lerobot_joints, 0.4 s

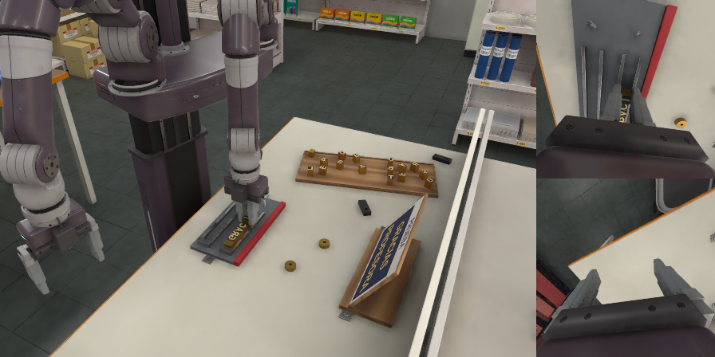R joints 55 39 25 91 0 26 -55, 294 -521 173, -1 1 -100, 0 100 1, 94. L joints -49 62 20 90 1 9 -26, 307 -99 42, -1 1 -100, 96 27 -1, 19. Torso joints 889. Base. Camera 945 -686 751, -57 59 -57, 73 69 -2
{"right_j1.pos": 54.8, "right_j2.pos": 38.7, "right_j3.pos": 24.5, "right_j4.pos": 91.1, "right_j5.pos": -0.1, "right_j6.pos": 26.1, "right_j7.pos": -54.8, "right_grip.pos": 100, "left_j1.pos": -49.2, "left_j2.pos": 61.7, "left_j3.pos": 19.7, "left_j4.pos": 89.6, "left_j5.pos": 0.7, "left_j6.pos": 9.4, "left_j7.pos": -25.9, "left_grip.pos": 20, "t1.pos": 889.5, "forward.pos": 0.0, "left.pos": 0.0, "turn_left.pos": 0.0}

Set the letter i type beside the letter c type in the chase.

{"right_j1.pos": 54.9, "right_j2.pos": 38.7, "right_j3.pos": 24.5, "right_j4.pos": 91.1, "right_j5.pos": -0.1, "right_j6.pos": 26.0, "right_j7.pos": -54.8, "right_grip.pos": 100, "left_j1.pos": -49.5, "left_j2.pos": 63.5, "left_j3.pos": 19.4, "left_j4.pos": 87.8, "left_j5.pos": 0.6, "left_j6.pos": 9.6, "left_j7.pos": -25.5, "left_grip.pos": 0, "t1.pos": 889.5, "forward.pos": 0.0, "left.pos": 0.0, "turn_left.pos": 0.0}
